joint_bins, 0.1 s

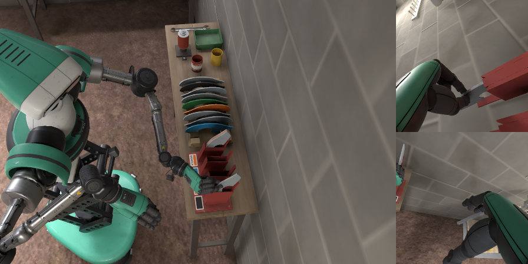R joints 32 108 9 126 99 -84 48, 368 -332 1248, 0 0 -100, 98 -21 0, 96, tips 15 -12 123, 21 106 124, 4 106 125, -13 107 122, -28 104 102. L joints 72 12 -95 83 -30 -46 26, 621 -123 1008, 98 14 -14, -16 98 -14, 0, tips 15 -40 124, 16 -54 125, 6 -45 63, -10 -42 56, -22 -42 51. Torso joints 302. Base. Camera 524 -739 2384, 0 52 -85, 100 5 4

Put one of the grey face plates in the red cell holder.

128 128 128 128 128 128 128 255 128 128 128 128 128 128 128 128 128 128 128 128 128 128 128 125 126 128 124 123 129 131 0 128 128 128 128 128 128 128 128 128 128 128 128 128 128 128 128 128 128 128
